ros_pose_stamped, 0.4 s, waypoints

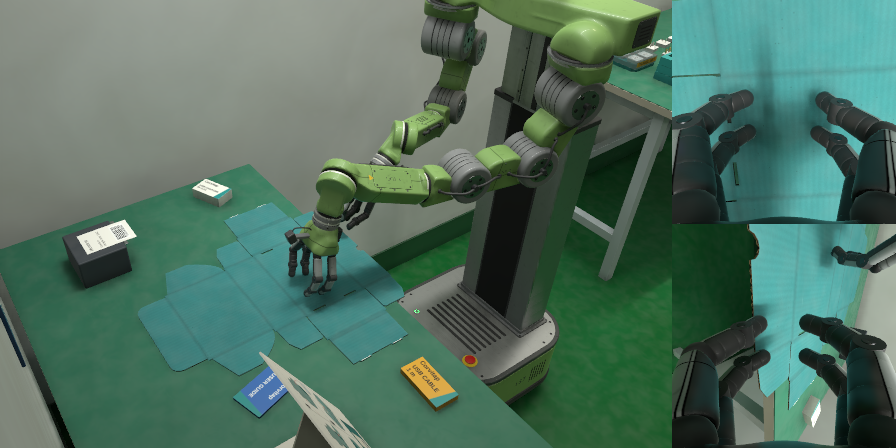R 504 -62 843, 80 10 -59, 59 7 81, 28, tips 18 -22 147, 18 22 147, -18 22 147, -18 -22 146. L 692 72 833, 31 -2 -95, -6 -100 0, 55, tips 18 35 147, 18 -35 147, -18 -36 146, -18 35 147. Base. Camera 1249 984 1830, -45 -65 -62, -83 56 1
right_pose: {position: {x: 0.5040, y: -0.0623, z: 0.8434}, orientation: {x: 0.592, y: 0.667, z: 0.341, w: 0.297}}
right_gripper: {position: 0.0280}
right_thumb: {thumb_x: 0.0184, thumb_y: -0.0221, thumb_z: 0.1469}
right_index: {index_x: 0.0184, index_y: 0.0219, index_z: 0.1465}
right_middle: {middle_x: -0.0184, middle_y: 0.0222, middle_z: 0.1466}
right_ring: {ring_x: -0.0184, ring_y: -0.0219, ring_z: 0.1464}
left_pose: {position: {x: 0.6917, y: 0.0718, z: 0.8331}, orientation: {x: 0.987, y: -0.031, z: 0.156, w: 0.006}}
left_gripper: {position: 0.0547}
left_thumb: {thumb_x: 0.0184, thumb_y: 0.0354, thumb_z: 0.1469}
left_index: {index_x: 0.0184, index_y: -0.0353, index_z: 0.1467}
left_middle: {middle_x: -0.0184, middle_y: -0.0356, middle_z: 0.1465}
left_ring: {ring_x: -0.0184, ring_y: 0.0353, ring_z: 0.1467}
base: {forward: 0.0000, left: 0.0000, turn_left: 0.000}

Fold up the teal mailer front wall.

right_pose: {position: {x: 0.5276, y: -0.0542, z: 0.8084}, orientation: {x: 0.591, y: 0.668, z: 0.342, w: 0.297}}
right_gripper: {position: 0.0282}
right_thumb: {thumb_x: 0.0184, thumb_y: -0.0222, thumb_z: 0.1464}
right_index: {index_x: 0.0184, index_y: 0.0216, index_z: 0.1466}
right_middle: {middle_x: -0.0184, middle_y: 0.0225, middle_z: 0.1473}
right_ring: {ring_x: -0.0184, ring_y: -0.0225, ring_z: 0.1466}
left_pose: {position: {x: 0.6917, y: 0.0718, z: 0.8111}, orientation: {x: 0.987, y: -0.031, z: 0.157, w: 0.007}}
left_thumb: {thumb_x: 0.0184, thumb_y: 0.0353, thumb_z: 0.1469}
left_index: {index_x: 0.0184, index_y: -0.0364, index_z: 0.1469}
left_middle: {middle_x: -0.0184, middle_y: -0.0364, middle_z: 0.1471}
left_ring: {ring_x: -0.0184, ring_y: 0.0364, ring_z: 0.1469}
base: {forward: 0.0000, left: 0.0001, turn_left: 0.000}
